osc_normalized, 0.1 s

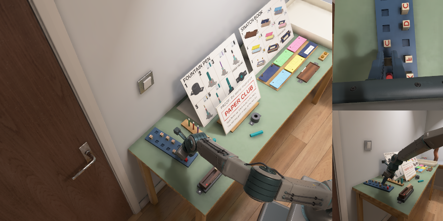R 713 21 61, 47 -7 -88, -15 -99 0, 13. Base. Camera 350 627 1389, 33 -48 -81, -88 -47 -7

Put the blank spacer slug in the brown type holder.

[-0.058, 0.004, 0.084, -0.016, 0.013, 0.121, 1.00, 0.000, 0.000, 0.000]
